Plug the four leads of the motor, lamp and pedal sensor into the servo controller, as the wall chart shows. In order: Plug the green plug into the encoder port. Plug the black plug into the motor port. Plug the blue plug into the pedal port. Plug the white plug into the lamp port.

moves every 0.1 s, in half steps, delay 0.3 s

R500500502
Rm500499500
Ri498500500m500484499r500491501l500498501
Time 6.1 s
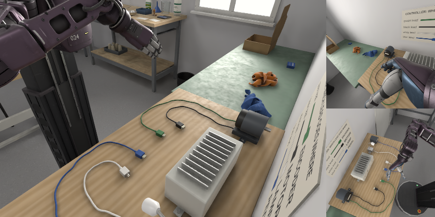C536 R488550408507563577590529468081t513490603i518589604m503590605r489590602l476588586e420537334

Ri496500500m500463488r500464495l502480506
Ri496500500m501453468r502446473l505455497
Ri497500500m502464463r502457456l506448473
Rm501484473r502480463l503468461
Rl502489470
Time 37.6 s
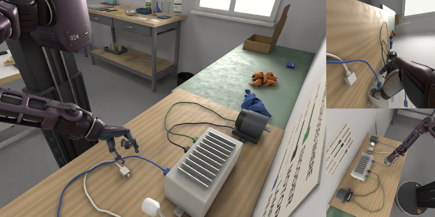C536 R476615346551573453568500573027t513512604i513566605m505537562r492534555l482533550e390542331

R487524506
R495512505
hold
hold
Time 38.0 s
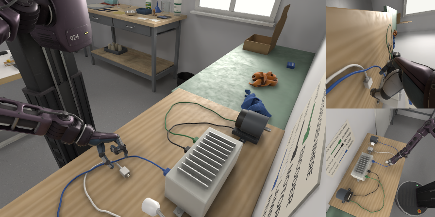C536 R469623348549572452570500571027t513512604i513566605m505537562r492534555l482533550e384548333

hold
R506508497t500505500i500496500
R511518492
R515526490t500505500i500496500
R517528490t500504500i500496500
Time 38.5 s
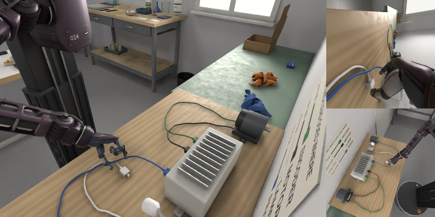C536 R468624348549572452570500571027t513512604i513566605m505537562r492534555l482533550e383549334

R513522490t500504500i500496500
R507514495t500504500
R504506499t500504500i500497500
R502502502t499504500i499497500
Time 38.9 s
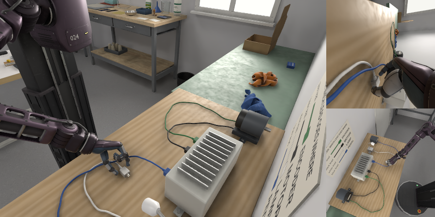C536 R471630345549573452570500571018t513518604i513561605m505537562r492534555l482533550e386553334

Rt499504500i499497500
Rt500504500i500496500
Rt500504500i500496500
Rt500501500i501500500
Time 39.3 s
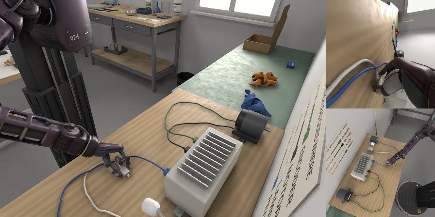C536 R472631345549573452570500571012t513523604i513558605m505536562r492534555l482533550e387554335

Rt501511496i502489497m500500499r500500499
Rt502522491i503478492m500500497r500500497l500500498
Rt504529487i505471487l501500498
Rm500500497
Rm500500497r500500498l501501498
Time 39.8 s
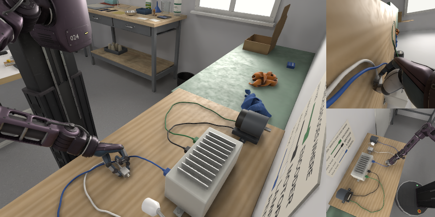C536 R472631345549573452570500571009t513525604i513556605m505536562r492534555l482533550e387554335

R502492500t503528487r500500498l500500498
R506482497m500500497r500500498l500500498
R515466494
R527446490m500500498r500500498l500500498
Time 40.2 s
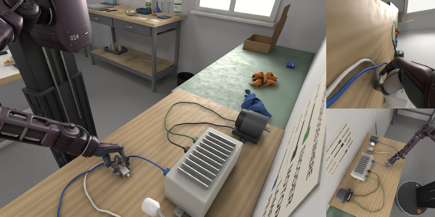C536 R472631345549573452570500571007t513526604i513555605m505537558r492534552l482534547e387554335

R544436494500498500500m500500498r500500498
R563440505502494500500
R580456521502492500500
R588476534500492500500m500501499r500501499l500501499e585488500
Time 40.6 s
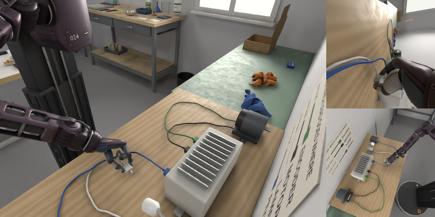C536 R476623343549572452570500571006t513527604i513555605m505537555r492533550l482534545e388550333

R589494544500492500500e592498507
R587502544500492498500e587506514
R576512534500494498500
R561524516m500500499r499501499l500501499
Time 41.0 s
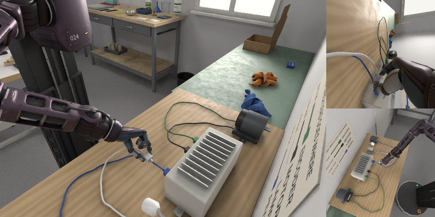C536 R492616347552573455566499575007t513527604i513555605m505537553r492534548l482534544e401544332

R546526497500498500500
R534518485
R524506484
R515500490
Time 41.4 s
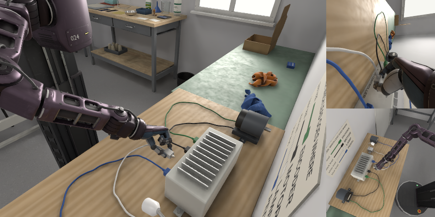C536 R507619352554573457563499577007t513527604i513555605m505538553r492535547l482535543e418547335

R508498497
hold
hold
hold
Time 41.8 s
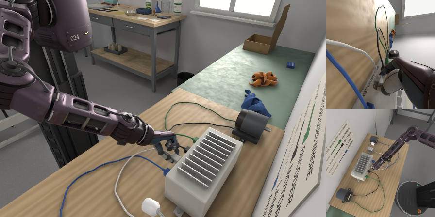C536 R512621349554573458563499578007t513527604i513555605m505538552r491535547l481535543e422549338

hold
R498500498500494500500
R497500496500490500500
R499500496500492500500
R504498497498496500500
R508498497496496503500
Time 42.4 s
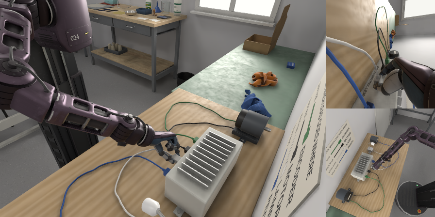C536 R512621349555573459561499579007t513527604i513555605m505538552r491535547l481535543e422549338

R508498497496494503500
R507498493494492503500
R509498493493492505500
R513498490493492505500
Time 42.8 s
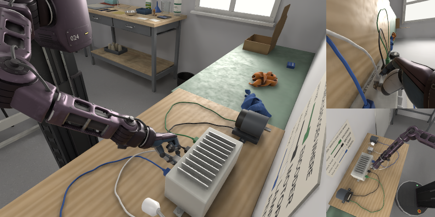C536 R513621348556573460558500582007t513527604i513555605m505538552r491535547l481535543e424549338

R514498488493492505500
R514498488491492505500t500527488i506472487r500501500
R516498486491492505500
R518498483492492503500
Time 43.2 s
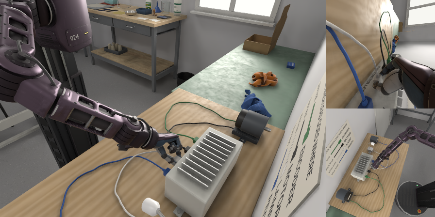C536 R514621347556573461552505585007t515527604i513555605m505538552r491535547l481535543e427546339

R520498481492494503500
R516500484494496503500t499527487i505472487
hold
hold
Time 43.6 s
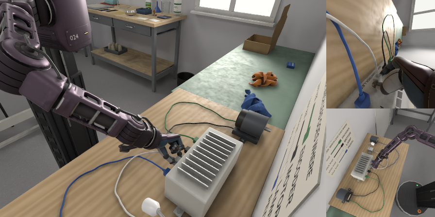C536 R515621346557573461546511588006t517527604i512555605m505538552r491536547l482535543e431543340

hold
R510504488
R509504491501506496500t497524489
R503504495507514493500
R500504500511518490500
